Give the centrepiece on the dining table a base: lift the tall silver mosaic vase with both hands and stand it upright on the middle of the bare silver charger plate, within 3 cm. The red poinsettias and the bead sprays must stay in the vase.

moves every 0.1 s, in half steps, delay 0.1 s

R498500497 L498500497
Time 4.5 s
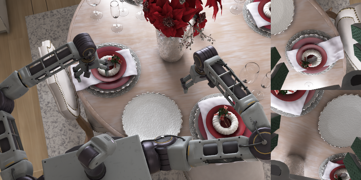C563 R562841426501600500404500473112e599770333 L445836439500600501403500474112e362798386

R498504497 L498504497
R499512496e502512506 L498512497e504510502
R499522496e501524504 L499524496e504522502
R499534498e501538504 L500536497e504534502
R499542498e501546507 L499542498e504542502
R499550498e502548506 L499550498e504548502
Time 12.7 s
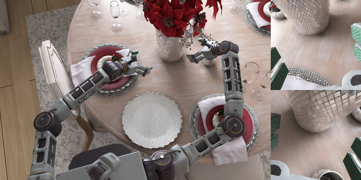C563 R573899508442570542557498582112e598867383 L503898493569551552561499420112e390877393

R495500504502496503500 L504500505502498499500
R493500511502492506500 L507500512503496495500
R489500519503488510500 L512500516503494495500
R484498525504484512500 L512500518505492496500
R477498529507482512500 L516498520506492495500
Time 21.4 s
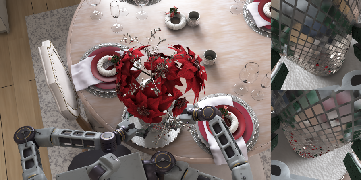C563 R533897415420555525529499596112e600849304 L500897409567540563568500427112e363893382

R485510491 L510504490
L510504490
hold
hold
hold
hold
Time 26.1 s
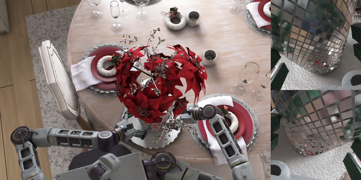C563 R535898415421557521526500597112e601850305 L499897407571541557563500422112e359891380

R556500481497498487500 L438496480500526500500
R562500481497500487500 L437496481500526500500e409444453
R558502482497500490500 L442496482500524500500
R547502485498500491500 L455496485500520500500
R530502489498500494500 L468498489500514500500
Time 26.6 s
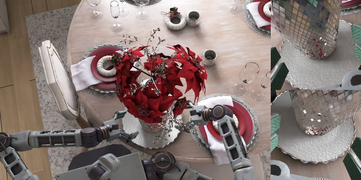C563 R549898410427565520526500597112e598847299 L485895402581541542546500411112e338881369

R513502494 L485500494
R503502498499500498500 L495502497
hold
hold
hold
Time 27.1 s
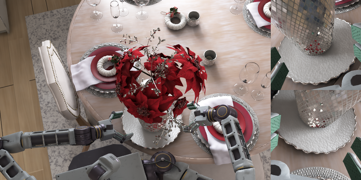C563 R553898410429568519526500597112e597846299 L481895401583541537541500409112e333877365

hold
L499502498
L500504500
hold
hold
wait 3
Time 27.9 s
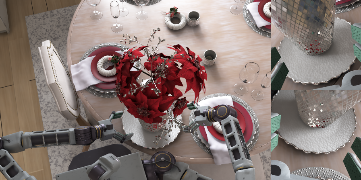C563 R553898410429568519526500597112e597846299 L481895402583541537541500409112e334877365

hold
hold
hold
hold
hold
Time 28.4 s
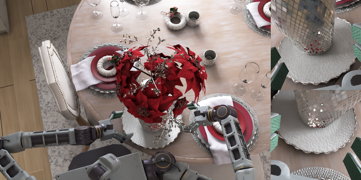C563 R553898410429568519526500597112e597846299 L481895402583541537541500409112e334877365

done
